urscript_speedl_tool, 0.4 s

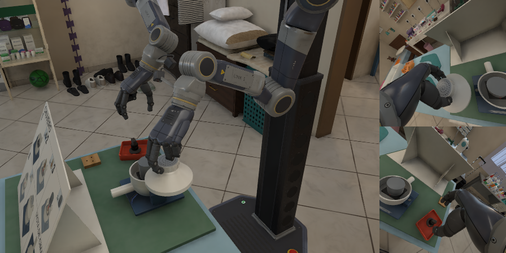R -182 467 877, -1 100 -1, -88 -1 -48, 68, tips 15 5 124, 24 88 126, 7 88 126, -10 41 65, -22 39 59. L -71 458 602, 0 100 0, 62 0 79, 48, tips 16 -13 125, 24 -76 125, 6 -77 126, -10 -43 56, -22 -41 51. Base. Camera 666, -2 52 86, 100 3 0

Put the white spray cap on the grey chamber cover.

speedl(in_tool([-0.214, -0.053, -0.030, 0.00, 0.00, 0.00]), a=5) # right
rq_move(73) # right
set_thumb([0.000, 0.000, 0.000]) # right
set_index([0.000, 0.000, 0.000]) # right
set_middle([0.000, 0.000, 0.000]) # right
set_ring([0.000, 0.000, 0.000]) # right
set_little([0.000, 0.000, 0.000]) # right
speedl(in_tool([0.151, 0.066, -0.004, 0.00, 0.01, -1.66]), a=5) # left
rq_move(167) # left
set_thumb([-0.003, -0.002, 0.000]) # left
set_index([0.000, 0.000, 0.000]) # left
set_middle([0.000, 0.000, 0.000]) # left
set_ring([0.000, 0.000, 0.000]) # left
set_little([0.000, 0.000, 0.000]) # left
set_base([0.000, 0.000, 0.000])
